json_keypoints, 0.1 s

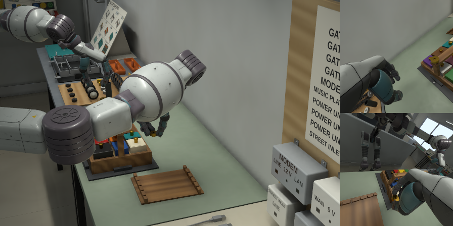R 775 -202 1013, 2 1 -100, -66 75 0, 16, tips 21 41 153, 34 78 154, 8 76 154. L 683 285 1025, 1 0 -100, -99 12 -1, 32, tips 21 -32 153, 34 -84 155, 9 -84 155. Base. Camera 363 -1605 1708, 29 87 -40, 95 -32 -2
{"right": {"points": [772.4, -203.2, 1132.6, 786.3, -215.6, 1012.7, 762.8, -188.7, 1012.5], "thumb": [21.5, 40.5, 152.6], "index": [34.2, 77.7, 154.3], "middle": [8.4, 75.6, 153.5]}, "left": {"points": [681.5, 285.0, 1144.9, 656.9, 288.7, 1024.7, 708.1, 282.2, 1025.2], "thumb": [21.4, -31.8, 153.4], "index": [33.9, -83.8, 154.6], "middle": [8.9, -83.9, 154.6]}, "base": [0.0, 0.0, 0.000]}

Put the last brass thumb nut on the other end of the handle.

{"right": {"points": [740.5, -178.6, 1153.6, 750.0, -183.3, 1033.6, 732.2, -172.4, 1033.6], "thumb": [22.4, 46.9, 151.0], "index": [33.3, 73.0, 153.1], "middle": [8.3, 73.5, 152.8]}, "left": {"points": [681.5, 285.3, 1145.0, 657.1, 288.8, 1024.7, 708.3, 282.4, 1025.2], "thumb": [21.4, -31.9, 153.4], "index": [33.9, -84.3, 154.6], "middle": [8.8, -84.6, 154.6]}, "base": [0.1, -0.1, 0.000]}
